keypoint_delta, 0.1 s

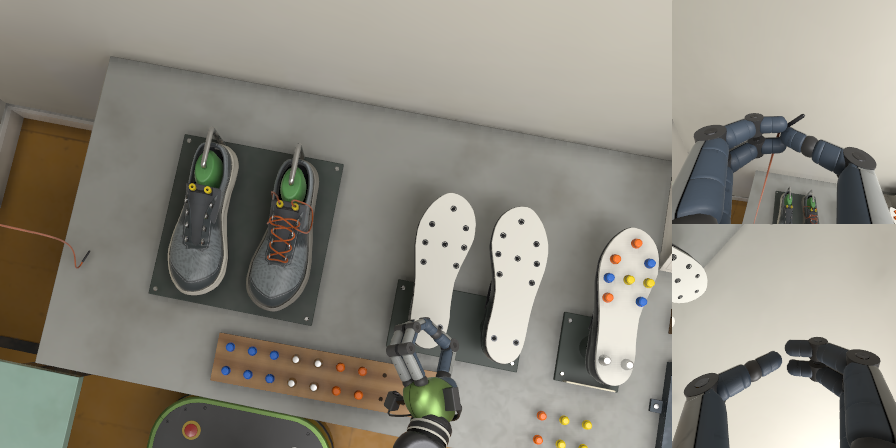R 107 1104 9, -12 6 99, -74 -67 -5, 3, tips 0 -11 130, 12 10 131, -12 10 131. L -497 550 134, 19 22 96, 98 -14 -16, 0, tips 0 5 129, 12 -6 131, -12 -4 130. Base. Camera 1452, -1 99 13, 100 1 0

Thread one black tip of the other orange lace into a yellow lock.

R501501502496497500503503501t500500500i500500500m500500500 L501501503501500500501500500t500497498i500503498m500501499
